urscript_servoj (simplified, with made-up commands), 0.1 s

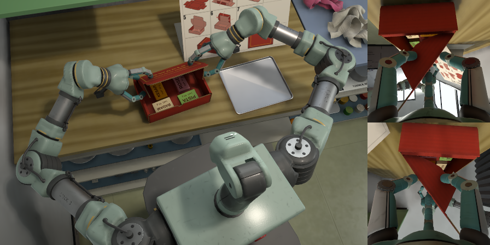R joints 73 62 -70 101 -82 74 42, 500 -209 131, 10 73 -67, -86 41 32, 55, tips 0 -35 146, 31 18 147, -32 18 146. L joints 68 29 -59 93 -105 83 54, 521 -10 131, -4 -74 -67, 92 24 -32, 55, tips 0 35 147, 31 -18 146, -31 -18 147. Torso joints 338. Base. Camera -37 176 1116, 34 -22 -91, -47 -88 4
right: servoj([1.2684, 1.0755, -1.2269, 1.7549, -1.4309, 1.2882, 0.7418])
right: rq_move(156)
right: set_thumb([0.000, -0.035, 0.146])
right: set_index([0.031, 0.018, 0.147])
right: set_middle([-0.032, 0.018, 0.146])
left: servoj([1.1856, 0.5033, -1.0347, 1.6310, -1.8335, 1.4563, 0.9467])
left: rq_move(156)
left: set_thumb([0.000, 0.035, 0.147])
left: set_index([0.031, -0.018, 0.146])
left: set_middle([-0.031, -0.018, 0.147])
set_torso([0.338])
set_base([0.000, 0.000, 0.0000])

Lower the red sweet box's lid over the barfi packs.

right: servoj([1.3423, 1.0338, -1.3071, 1.7705, -1.5777, 1.3869, 0.6614])
right: rq_move(163)
right: set_thumb([0.000, -0.035, 0.147])
right: set_index([0.029, 0.017, 0.146])
right: set_middle([-0.028, 0.018, 0.146])
left: servoj([1.2751, 0.4751, -1.1572, 1.6040, -1.8853, 1.5390, 0.8041])
left: rq_move(163)
left: set_index([0.028, -0.016, 0.147])
left: set_middle([-0.028, -0.018, 0.146])
